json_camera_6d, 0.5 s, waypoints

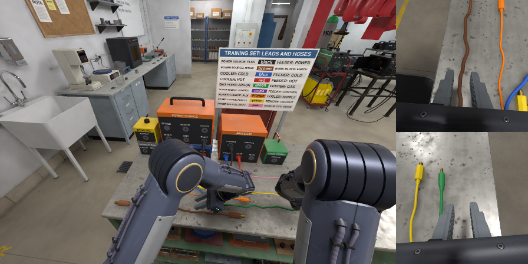R 468 319 587, 71 59 39, -5 59 -80, 22. L -1 300 612, -71 54 45, 6 -59 80, 23. Base. Camera 690, 0 -81 -59
{"right": {"position": [0.468, 0.319, 0.587], "rotation": [0.706, -0.549, -0.447, -0.047, 0.594, -0.803], "gripper": 0.022}, "left": {"position": [-0.001, 0.300, 0.612], "rotation": [-0.706, -0.595, -0.384, 0.060, -0.591, 0.805], "gripper": 0.023}, "base": [0.000, 0.000, 0.000]}

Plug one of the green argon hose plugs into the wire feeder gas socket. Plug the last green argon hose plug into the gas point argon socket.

{"right": {"position": [0.466, 0.319, 0.586], "rotation": [0.704, -0.552, -0.447, -0.046, 0.593, -0.804], "gripper": 0.022}, "left": {"position": [-0.003, 0.300, 0.612], "rotation": [-0.709, -0.594, -0.381, 0.061, -0.590, 0.805], "gripper": 0.023}, "base": [-0.001, -0.036, -0.002]}
